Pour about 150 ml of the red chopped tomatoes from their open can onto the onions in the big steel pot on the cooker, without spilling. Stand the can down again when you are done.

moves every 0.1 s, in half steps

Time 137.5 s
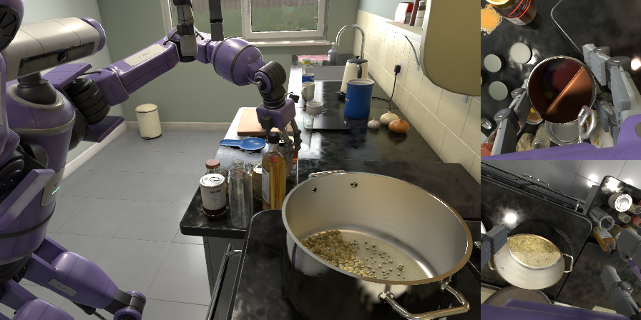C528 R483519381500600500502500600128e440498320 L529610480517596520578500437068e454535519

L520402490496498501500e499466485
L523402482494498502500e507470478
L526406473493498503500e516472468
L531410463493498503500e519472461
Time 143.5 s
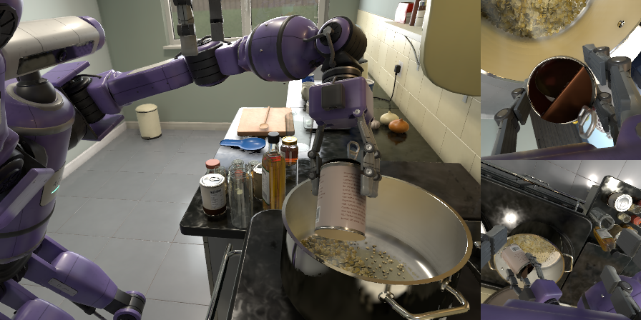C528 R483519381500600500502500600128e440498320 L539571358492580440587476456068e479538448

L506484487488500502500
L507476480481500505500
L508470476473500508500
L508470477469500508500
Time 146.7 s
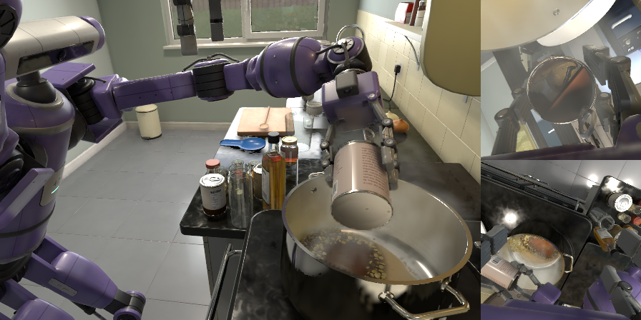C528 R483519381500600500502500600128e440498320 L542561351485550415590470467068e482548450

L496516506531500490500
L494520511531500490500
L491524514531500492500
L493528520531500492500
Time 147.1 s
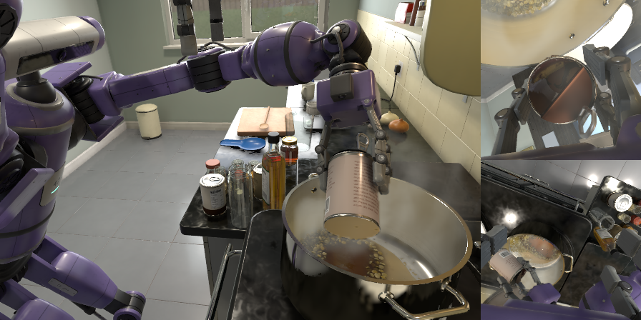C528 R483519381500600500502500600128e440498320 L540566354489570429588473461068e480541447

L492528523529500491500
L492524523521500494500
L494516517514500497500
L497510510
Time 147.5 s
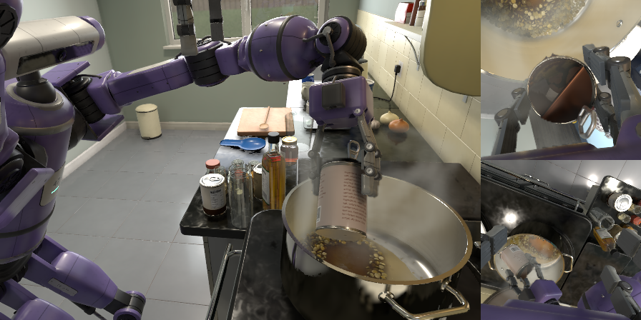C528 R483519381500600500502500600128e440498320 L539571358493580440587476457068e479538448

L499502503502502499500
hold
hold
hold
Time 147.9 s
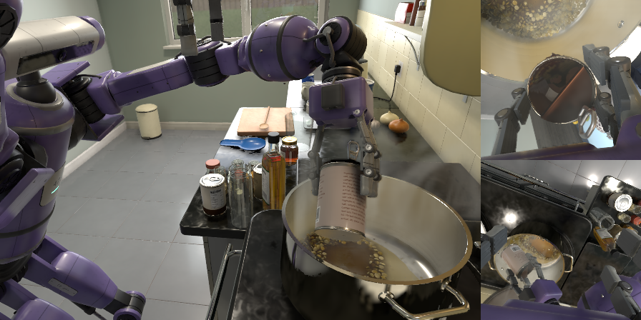C528 R483519381500600500502500600128e440498320 L539572358492580441586476456068e479538448

hold
L503494514504500499500
L507488529508500499500
L508482548514500497500
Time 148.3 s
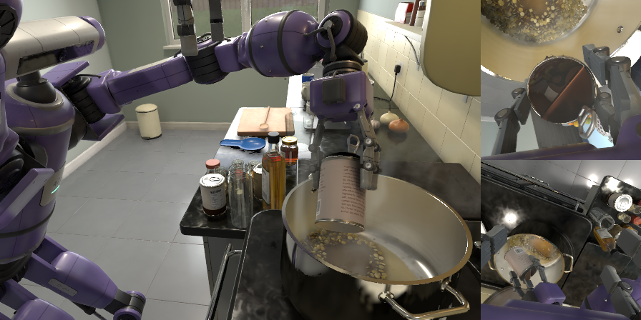C528 R483519381500600500502500600128e440498320 L540570363493583444586477455068e479536448

L510478565519502495500
L514474582523502493500
L516472592525502493500
L517474601527502492500
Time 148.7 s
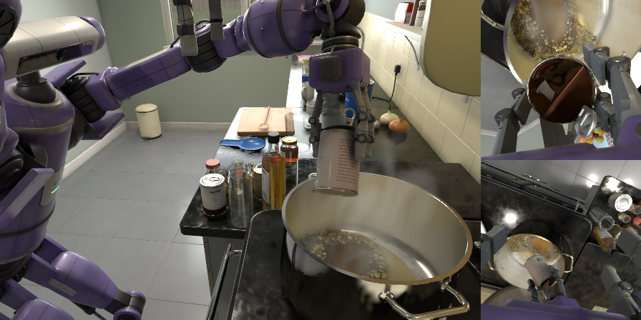C528 R483519381500600500502500600128e440498320 L543564382498591460584480450068e477530452

L515476601526502494500
L512482603524502495500
L510486603523502493500
L508492604521502494500
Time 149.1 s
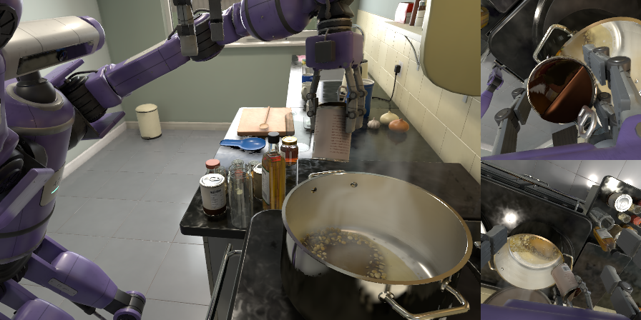C528 R483519381500600500502500600128e440498320 L546560405502597477583485446068e475524459

L506496605519502495500
L502500604519502495500
L497504604518502495500
L495510605518502495500
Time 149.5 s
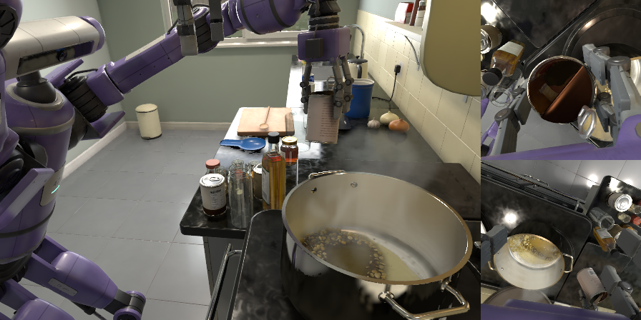C528 R483519381500600500502500600128e440498320 L546561428506599491581490443068e473521474

L493518604516502496500e477490569
L489524601516502496500
L486528597515502494500
L481536595513502495500
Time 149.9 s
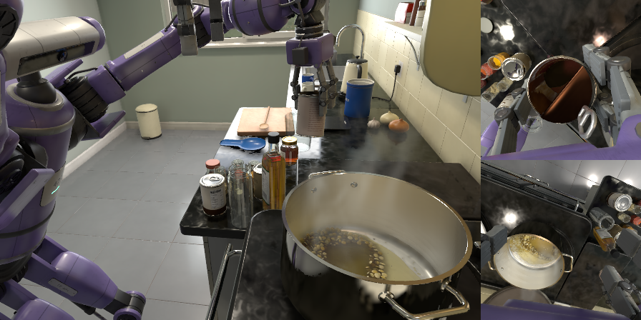C528 R483519381500600500502500600128e440498320 L543567451511599502580493440068e467520490

L479544591514500497500
L477552586514500497500
L474560577512502498500
L470570567512502498500
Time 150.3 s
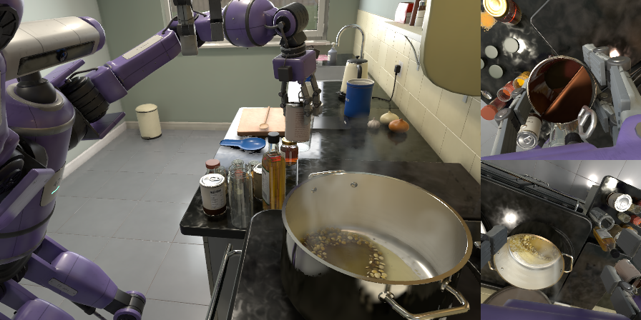C528 R483519381500600500502500600128e440498320 L538580469514598512579496439068e460524506

L469578559510502498500
L470584546507502497500
L472590534507502497500e482522532
L474596523508502499500e489520521
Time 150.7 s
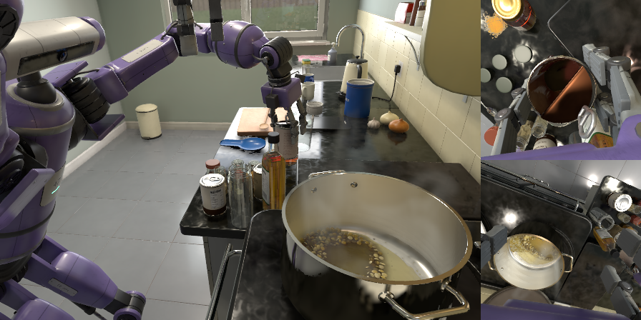C528 R483519381500600500502500600128e440498320 L531600479516597519578499438068e454529516

L477596513506502498500
L482590505
L488580502502500499500
L492566501
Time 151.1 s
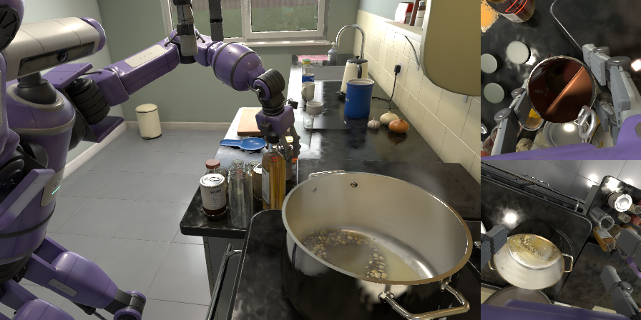C528 R483519381500600500502500600128e440498320 L528619480517596521578500437068e455536519

L496550500
L497536499
L499524498
L499512498e504496494
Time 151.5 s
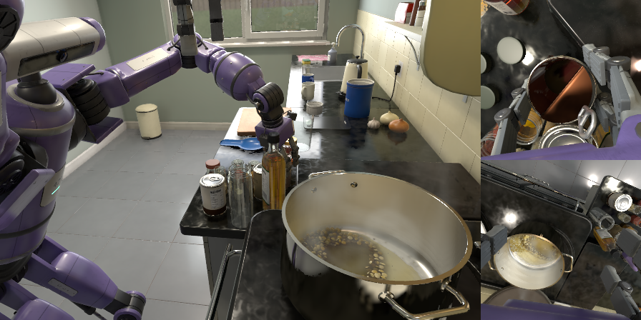C528 R483519381500600500502500600128e440498320 L528627480517596521578500437068e456539519

Le502492495
hold
hold
hold
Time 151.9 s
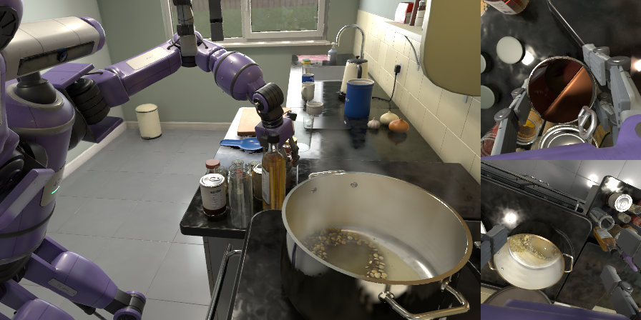C528 R483519381500600500502500600128e440498320 L527627480517596521578500437068e457538518

L500502500500500500524
hold
hold
hold
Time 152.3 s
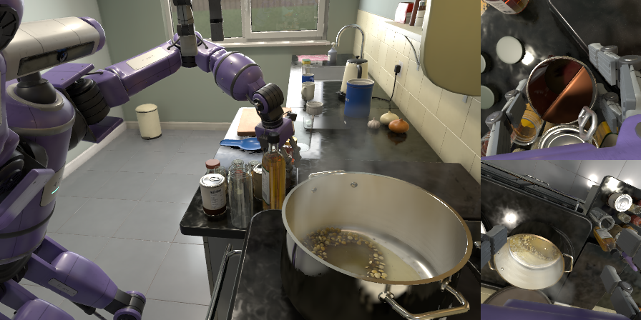C528 R483519381500600500502500600128e440498320 L527627480517596521578500437090e457538518

hold
hold
hold
hold
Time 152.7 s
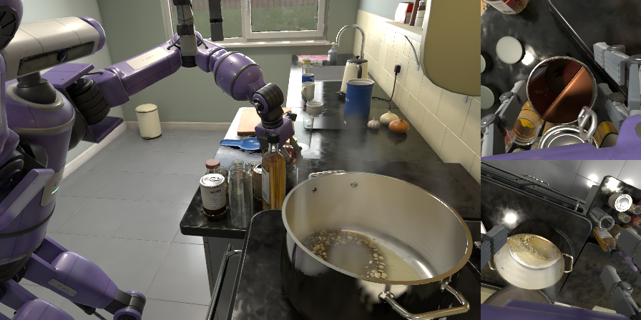C528 R483519381500600500502500600128e440498320 L527627480517596521578500437092e457538518

L501484502
L501466502
L500444500
L499428498
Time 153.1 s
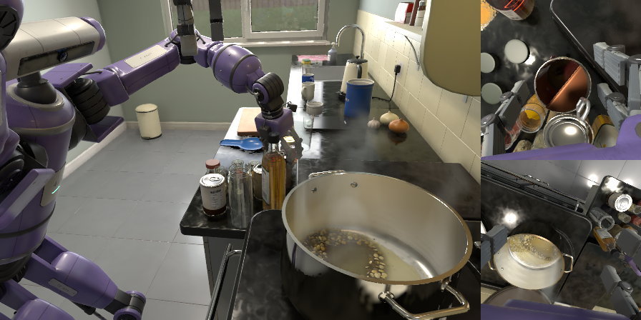C528 R483519381500600500502500600128e440498320 L528617480517596521578500437092e455536519

L498416501
L499410503
L493414505
L488424507e482470503
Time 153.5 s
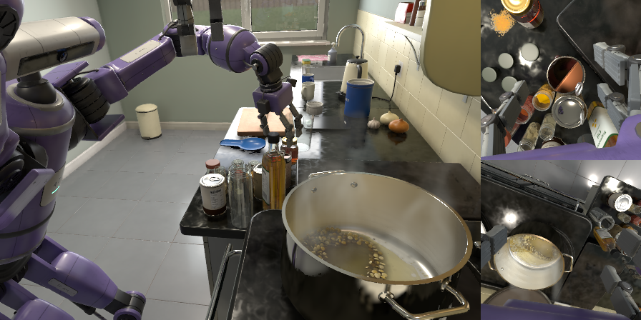C528 R483519381500600500502500600128e440498320 L527600480518596521578499437092e451530520

L485446510
L485466510
L491486510
hold
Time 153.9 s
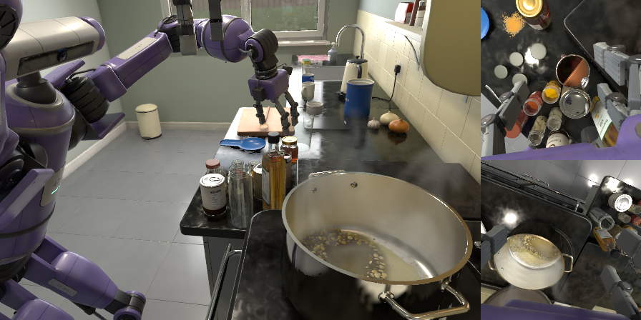C528 R482519381500600500502500600128e440498320 L524592483517596521578500437092e447527522

hold
hold
hold
hold
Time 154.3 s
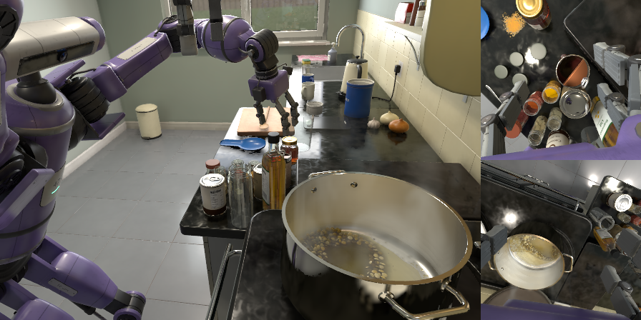C528 R482519381500600500502500600128e440498320 L524592483517596521578500437092e447527522

hold
hold
hold
hold
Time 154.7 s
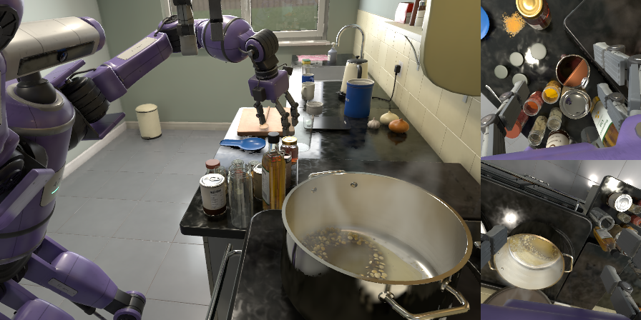C528 R483519381500600500502500600128e440498320 L524592483517596521578500437092e447527522

hold
hold
hold
hold
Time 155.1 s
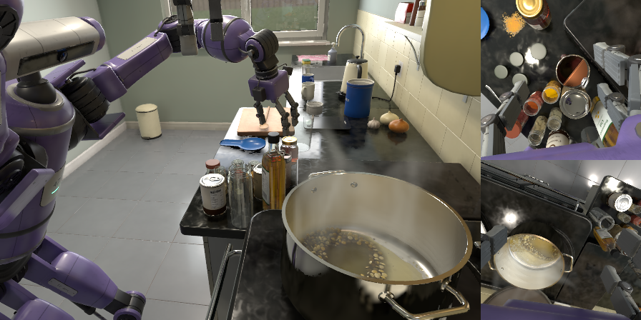C528 R483519381500600500502500600128e440498320 L524592483517596521578500437092e447527522

hold
hold
hold
hold
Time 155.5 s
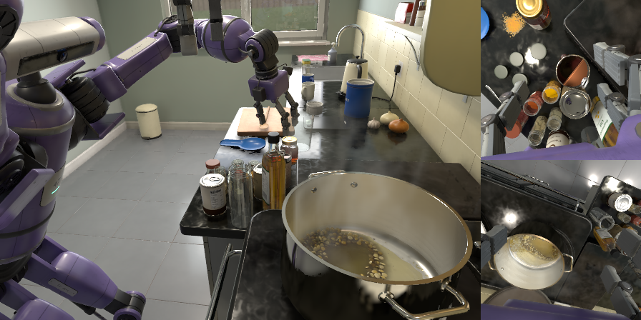C528 R483519381500600500502500600128e440498320 L524592483517596521578500437092e447527522

hold
hold
hold
hold
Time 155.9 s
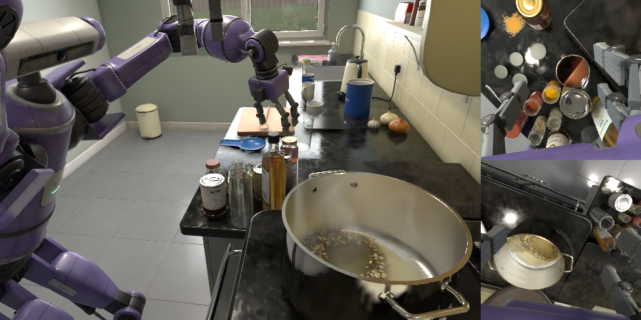C528 R483519381500600500502500600128e440498320 L524592483517596521578500437092e447527522

hold
hold
hold
hold
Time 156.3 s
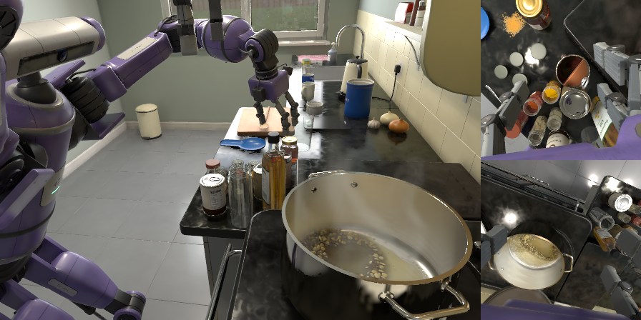C528 R483519381500600500502500600128e440498320 L524592483517596521578500437092e447527522

hold
hold
hold
hold
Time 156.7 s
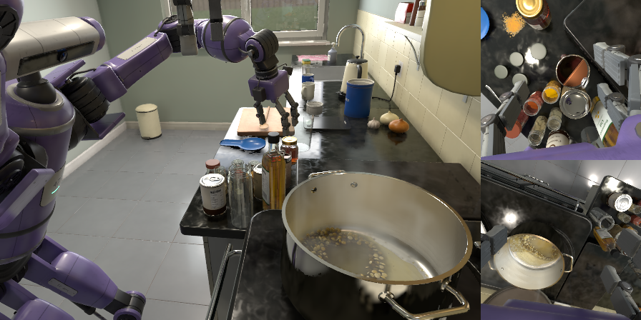C528 R483519381500600500502500600128e440498320 L524592483517596521578500437092e447527522

hold
hold
hold
hold
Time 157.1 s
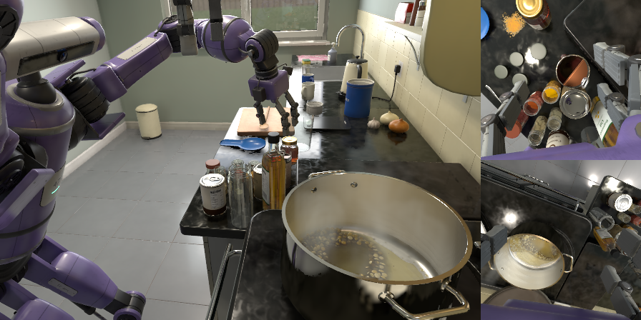C528 R483519381500600500502500600128e440498320 L524592483517596521578500437092e447527522

hold
hold
hold
hold
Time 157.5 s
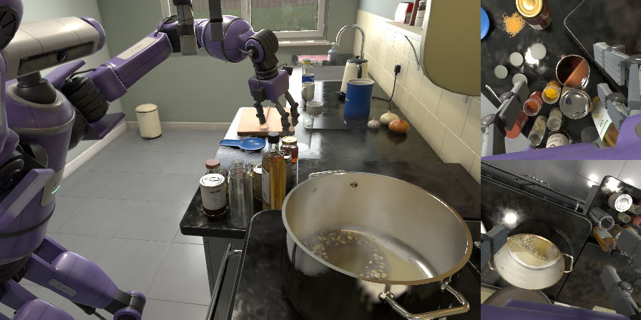C528 R483519381500600500502500600128e440498320 L524592483517596521578500437092e447527522

hold
hold
hold
hold
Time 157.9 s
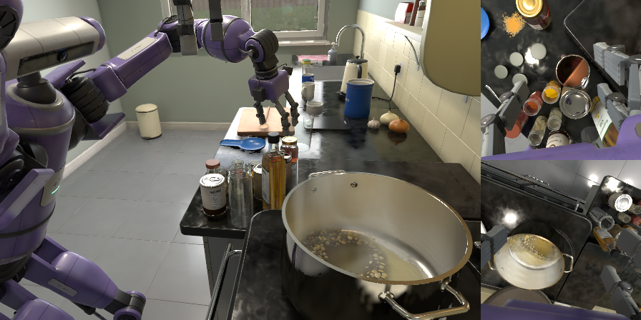C528 R483519381500600500502500600128e440498320 L524592483517596521578500437092e447527522

hold
hold
hold
hold
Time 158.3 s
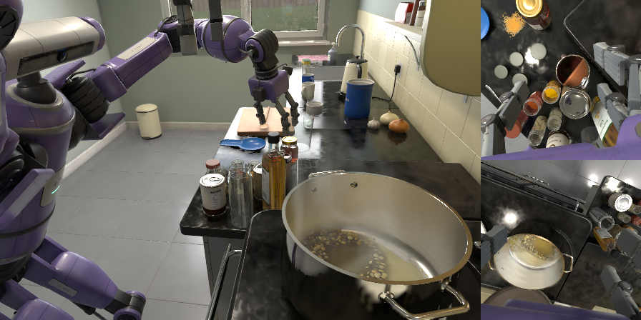C528 R483519381500600500502500600128e440498320 L524592483517596521578500437092e447527522

done
